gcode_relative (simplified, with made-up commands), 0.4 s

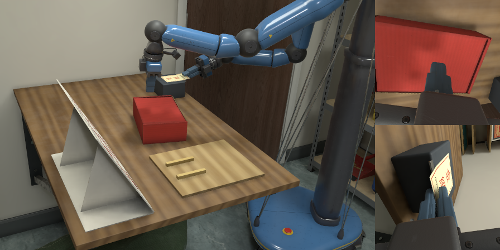R 594 -169 83, 83 44 -34, 30 16 94, 7. L 714 231 167, 9 -15 -98, 27 -95 17, 0. Base. Camera 555 1663 738, 1 -90 -44, -100 -3 5

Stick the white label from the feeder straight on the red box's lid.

T1 G91 G1 X0.3 Y0.2 Z-0.2 A0.0 B0.0 C0.0 S0.0
T2 G91 G1 X0.0 Y0.0 Z0.0 A0.0 B0.0 C0.0 S0.2
